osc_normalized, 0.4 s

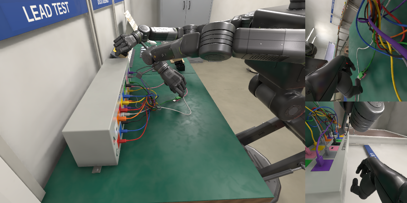R 731 -149 184, 83 31 -47, -13 92 37, 6, tips 17 32 106, 18 62 108, 6 43 74, -10 40 66, -21 39 59. L 430 -15 30, -45 -17 -88, 43 -90 -5, 15, tips 17 -26 106, 17 -68 108, 6 -43 74, -10 -40 66, -21 -39 59. Base. Camera 572 622 431, -2 -83 -56, -100 4 -2

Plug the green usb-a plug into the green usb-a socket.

[0.000, 0.000, 0.000, 0.000, 0.000, 0.000, 0.87, 0.000, 0.000, 0.000, 0.000, 0.000, 0.000, 0.000, 0.000, 0.000, 0.000, 0.000, 0.000, 0.000, 0.000, 0.000, -0.004, 0.001, 0.007, 0.000, 0.000, 0.000, 0.63, 0.000, 0.024, 0.027, -0.005, -0.028, 0.041, 0.000, 0.000, 0.000, 0.000, 0.000, 0.000, 0.000, 0.000, 0.000, 0.000, 0.000, 0.000]
